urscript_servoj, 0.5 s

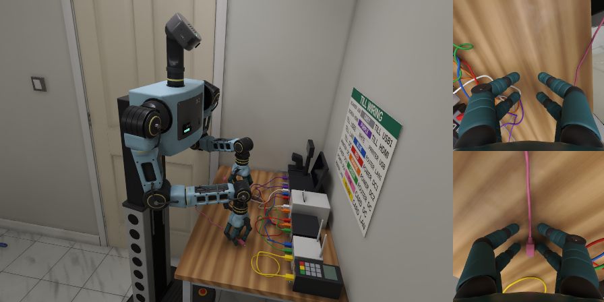R joints -1 -5 -29 94 -5 -95 -34, 356 -49 17, 0 0 -100, 46 89 0, 27, tips 18 -22 131, 19 21 131, -19 21 131, -19 -21 131. L joints -22 15 -15 132 8 -107 12, 278 193 94, 0 0 -100, -99 16 0, 27, tips 19 22 131, 19 -21 131, -19 -22 131, -19 21 131. Torso joints 871. Base. Camera 593 -903 798, -31 86 -41, 93 36 6
servoj([-0.0223, -0.0897, -0.5078, 1.6415, -0.0899, -1.6662, -0.5946]) # right
rq_move(194) # right
set_thumb([0.018, -0.022, 0.131]) # right
set_index([0.019, 0.021, 0.131]) # right
set_middle([-0.019, 0.021, 0.131]) # right
set_ring([-0.019, -0.021, 0.131]) # right
servoj([-0.3794, 0.2533, -0.2563, 2.3113, 0.1360, -1.8712, 0.2170]) # left
rq_move(193) # left
set_thumb([0.019, 0.022, 0.131]) # left
set_index([0.019, -0.021, 0.131]) # left
set_middle([-0.019, -0.022, 0.131]) # left
set_ring([-0.019, 0.021, 0.131]) # left
set_torso([0.871])
set_base([0.000, 0.000, 0.0000])

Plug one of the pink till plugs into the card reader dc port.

servoj([-0.0228, -0.0903, -0.5087, 1.6401, -0.0905, -1.6639, -0.5936]) # right
rq_move(225) # right
set_thumb([0.018, -0.013, 0.131]) # right
set_index([0.019, 0.015, 0.131]) # right
set_middle([-0.019, 0.013, 0.131]) # right
set_ring([-0.019, -0.013, 0.131]) # right
rq_move(192) # left
set_index([0.019, -0.022, 0.131]) # left
set_base([0.000, 0.000, -0.0001])
